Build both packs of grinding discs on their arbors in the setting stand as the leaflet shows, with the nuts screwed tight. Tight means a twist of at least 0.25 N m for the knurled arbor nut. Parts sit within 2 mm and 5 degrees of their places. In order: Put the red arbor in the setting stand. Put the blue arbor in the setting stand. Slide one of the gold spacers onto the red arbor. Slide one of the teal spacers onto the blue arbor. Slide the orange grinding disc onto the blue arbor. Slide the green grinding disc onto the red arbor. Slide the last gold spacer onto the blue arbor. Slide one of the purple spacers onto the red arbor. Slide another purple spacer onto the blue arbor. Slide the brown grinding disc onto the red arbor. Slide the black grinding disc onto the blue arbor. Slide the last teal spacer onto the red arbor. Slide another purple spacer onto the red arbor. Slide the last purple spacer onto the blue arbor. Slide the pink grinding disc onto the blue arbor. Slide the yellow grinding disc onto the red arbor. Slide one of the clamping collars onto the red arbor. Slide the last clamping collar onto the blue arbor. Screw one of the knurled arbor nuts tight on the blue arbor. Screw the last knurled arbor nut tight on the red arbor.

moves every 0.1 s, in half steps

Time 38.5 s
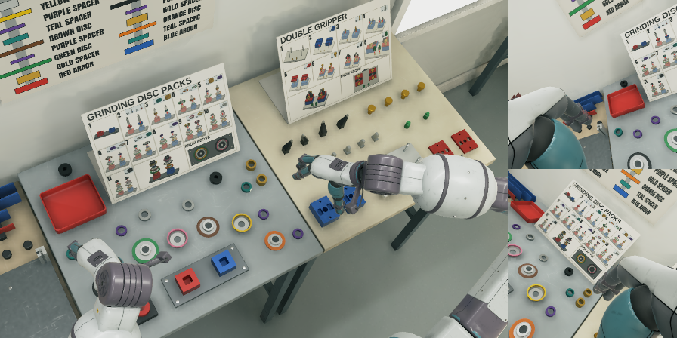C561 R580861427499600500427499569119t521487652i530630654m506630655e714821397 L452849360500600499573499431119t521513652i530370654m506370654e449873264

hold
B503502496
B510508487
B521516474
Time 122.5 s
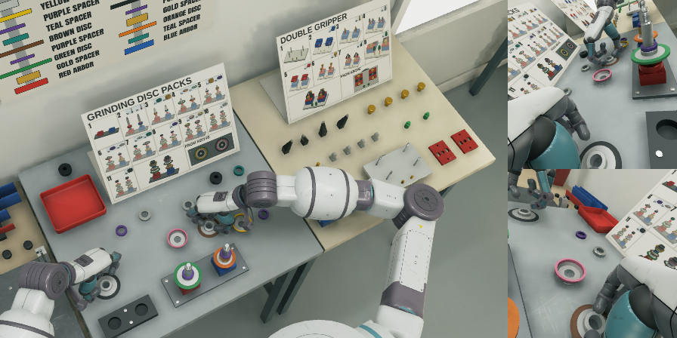C561 R511921425494598484405499532013t524534633i526580634m509554589e653883428 L443914377516598491452500412025t524474633i525410636m509446593e404865250

R500492500m500500496e502488501
R500480497t501513495m500500496e497482503
R498462496501500498500m500500496
R496440486500498497500
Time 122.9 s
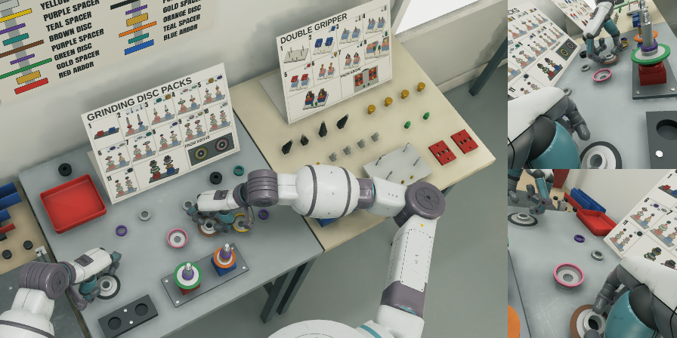C561 R511917424493598483406499533012t525534633i526579635m509554583e653880429 L443914377516598491452500412025t524474633i525410636m509446593e404865250

R492424475500496497500m500500496
R486414460500494497500
R483412448498494496500e465458515
R480416437498492496500m500502499e452454515
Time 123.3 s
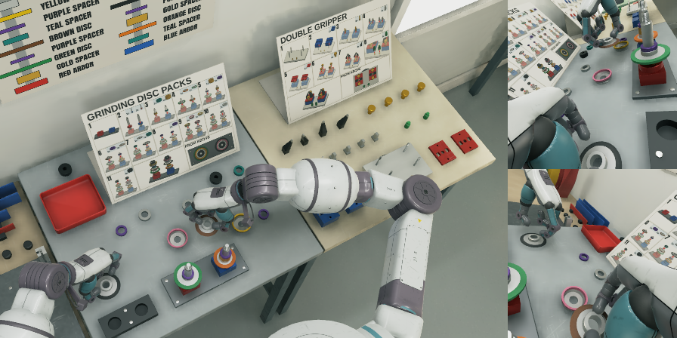C561 R509901417496598483405501530012t525534633i526580635m509554579e648874431 L443914377516598491452500412025t524474633i525410636m509446593e404865250

R479420431498492496500e447452514
R477426424498492496500
R475432420499492494500
R474436419498492493500
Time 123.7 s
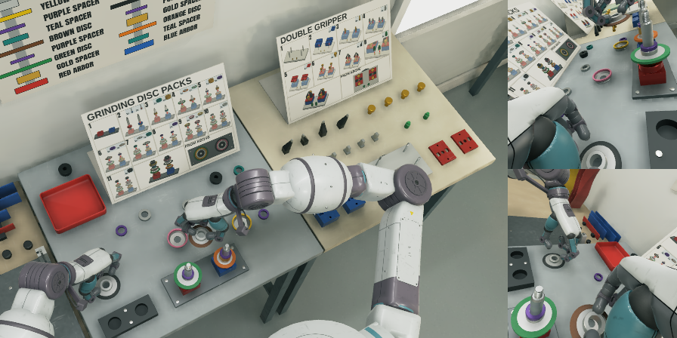C561 R505885401500598482403504525013t525534633i526580635m509556579e636864434 L443915377516598491452500413025t524474633i525410636m509446593e404865250

R473442416497492495500
R475458420497492495500
R479476431498492496500e443470503
R486500455498492496500e465486502
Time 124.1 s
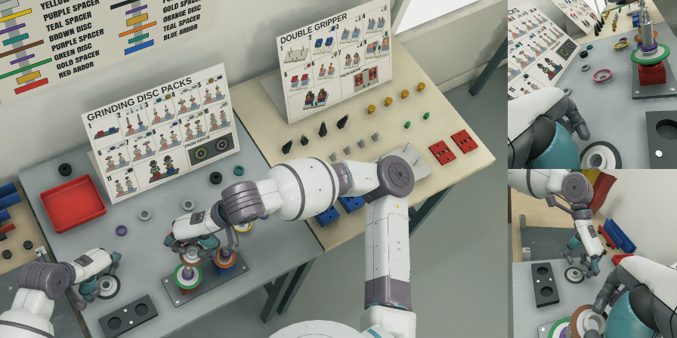C561 R500876385505598481402508519013t525534633i526580635m509556579e623857436 L443915377516598491452500412025t524474633i525410636m509446593e404865250

R492514475
R498514490498498499500
hold
R500500500
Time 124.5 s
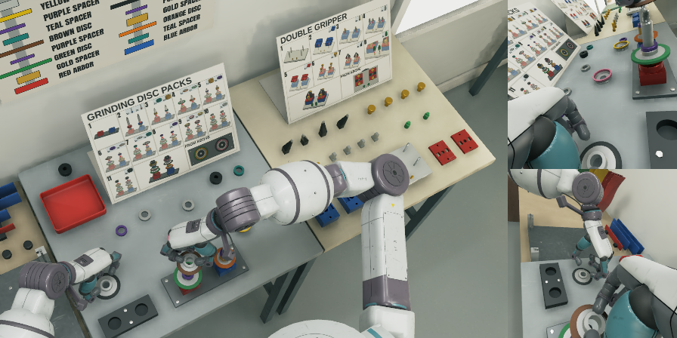C561 R499878381506598480402510517013t525534633i526580635m509556579e620857436 L443915377516598491452500412025t524474633i525410636m509446593e404865250

hold
R500502500 L500502500
R499512502501500508500 L500516500
R496522502503500515500 L500528500
R499528502503500513500 L502534501
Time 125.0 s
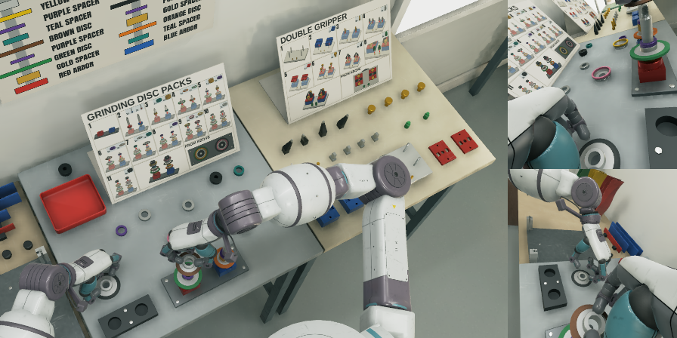C561 R498880382501598481402504517013t525534633i526580635m509556579e623860436 L443917377516598491452500412025t524474633i525410636m509446593e404866250

R500528500 L502530501
R500528500 L500522500
R500530500 L498512499
R500540500
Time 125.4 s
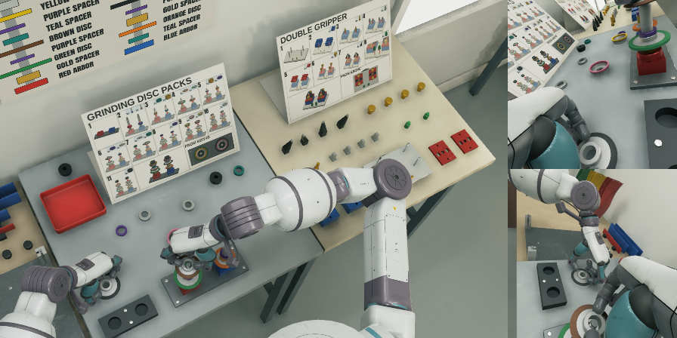C561 R498886382499598482401502517013t525534633i526580635m509556579e625864436 L443922377516598491452500412025t524474633i525410635m509446593e404867250

R500548500e508522499 L500504500
R500550500e508522499
R500542500e508520499
R500528500 Li499499500
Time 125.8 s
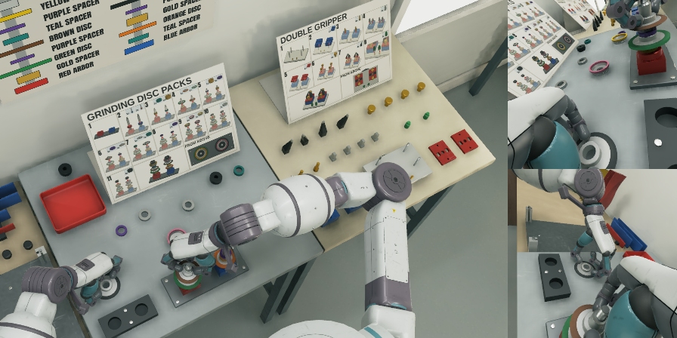C561 R498896381499598482401502517013t525534633i526580635m509556579e626869436 L443922377516598491452500412025t524474633i525411635m509446593e404868250

R499512502
L500502500
R500502500 Li500499500
hold
Li500498500
Rt501510496i502490496 Lt500498500i500501500
Rt500503499i500497499 Lt500495500i500504500
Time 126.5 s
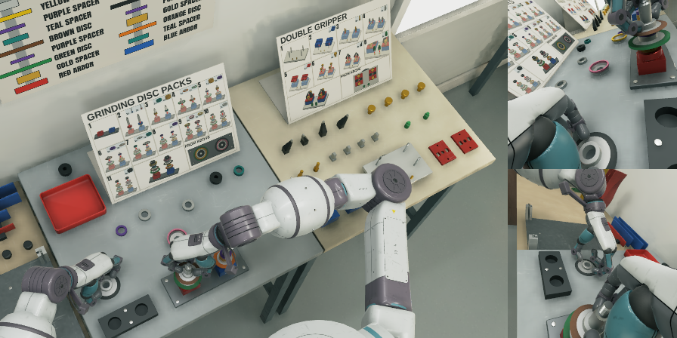C561 R498898382499598482401502517013t525534633i526580635m509556579e626870436 L443922377516598491452500412025t524473633i525410635m509446593e404867250

Rt500499500i500501500 L500502500500498500500
R500500500 Li500504500
Rt500499500i500501500 Lt500498500i500504500
R497498500t500499500 Li500504500
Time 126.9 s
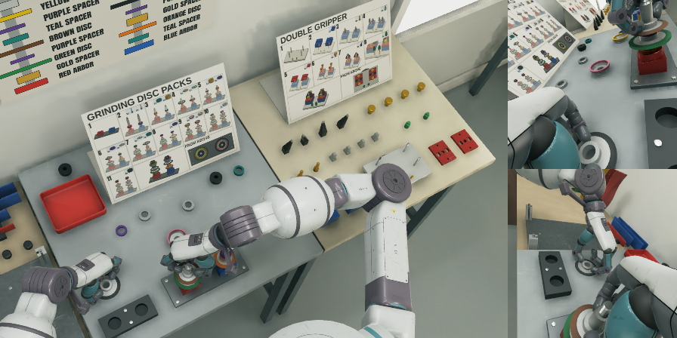C561 R498898381499598482401502517016t524533634i526581636m509556579e626870436 L443922377516598491452500412018t524469633i525415635m509446593e404867250

R497494503t500496500i499503499 Lt500498500i500504500
R497484516500498500500t500493500i499508500m500499504 Lt500497500i500499500
R498476534500496500500t500492501i499508500m500500507
R498480563500496500500t500496500m500500507 Lt500500499i500502500
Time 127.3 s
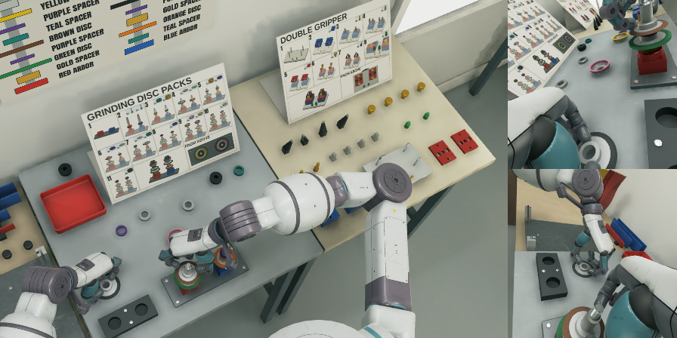C561 R498895385499598482401502516025t524526634i525588635m509555583e627869436 L443922377516598491452500412015t524466633i526416635m509446593e404867250

R501488587499496502500t500500499m500500507 Lt500495498i501508498m500500497
R509498603499494502500m500499506e538508495 Lt501490496i502513495m500501496
R516506609499494502500m500499505e542508493 Lt501488496i502512495
R525512608502494501500m500499503 L500496500t501487496i502512496m500500496
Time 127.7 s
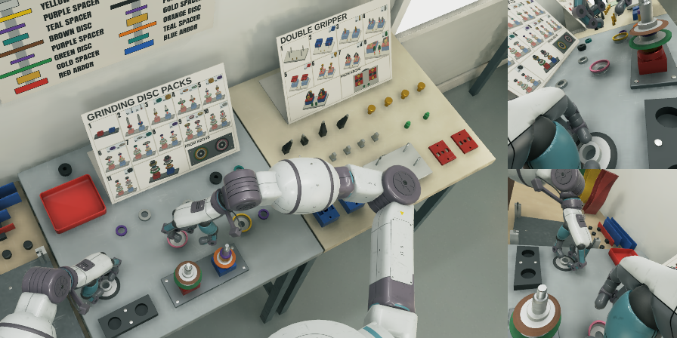C561 R499893402499598481401501512026t524526633i525590635m509555590e634871435 L443922377516598491452500412013t524466632i526419634m509446590e404868250

R530514605502496501500m500500502 L500490500501502498500t501491498i501509498m500500496
R538518601502496501500 L502476501t501496499i501505499m500500496
R545520599502496501500 L504456501m500500496
R555522594500494500500e547512487 L516432503499500502500m500500496e498474512
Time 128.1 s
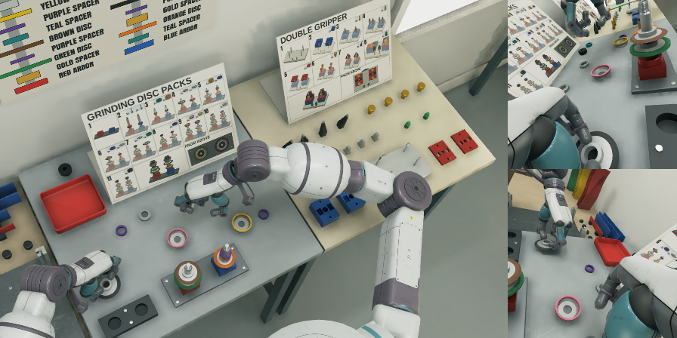C561 R506897426499598482400500508026t524526633i525590635m509555593e643875433 L444918377517598492452501412012t525465633i526420635m509446585e404867250

R560524591500494500500e547508487 L531412507t500493498i501506498m500500496e499466520
R565526585e548510485 L550404512496500502500t500492497i501507497m500500497e499464533
R571532581500496500500e551514482 L565410515t500490496i501509497m500499497e496466543
R576534575502494501500e552514481 L580418519496500502500t501489495i502510496e502464551
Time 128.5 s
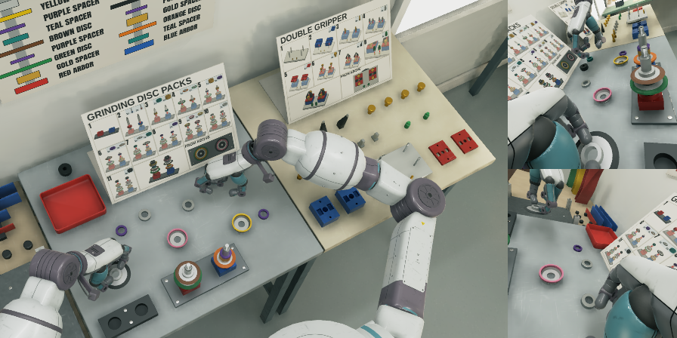C561 R520903445499598482400500505026t524526633i525590635m509555593e653877429 L453899379515598490452498412012t524465633i526420635m509446580e404859255

R578534569502494501500e551514479 L590428522t501488495i502511495m500498499e501464558
R574538555500496500500e544510481 L597438523497500500500t501486494i502513494e504464565
R564538542500496500500 L602446524497500500500e507460570
R544538526 L605454524497502500500
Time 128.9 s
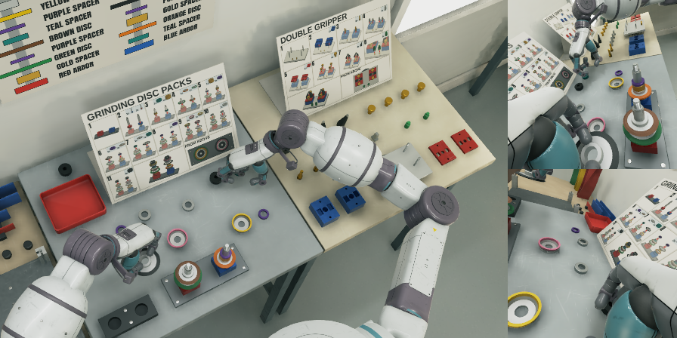C561 R535911457499598482400499501026t524526633i525590635m509555593e663880425 L473886384514598488452496412013t524465633i526420635m509444579e405852268

R523528513501498498500 L607458524497502500500
R509520505501498498500 L607464524496500502500e516460581
L609468525e524452584
L612474525499500502500e528454585
